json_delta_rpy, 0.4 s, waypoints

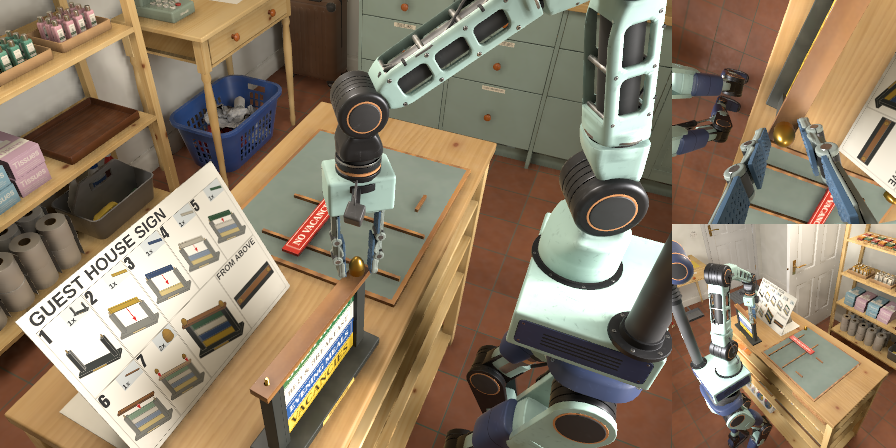R 348 218 217, 0 0 -100, 81 59 0, 38. Base. Camera 91 802 860, 34 -67 -66, -90 -44 -1

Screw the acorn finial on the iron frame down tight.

{"arm": {"position": {"x": 0.2, "y": 0.4, "z": -0.2}, "rotation": {"roll": 0.0, "pitch": -0.1, "yaw": 49.8}}, "base": {"forward": 0.0, "left": -0.1, "turn_left": 0.0}}
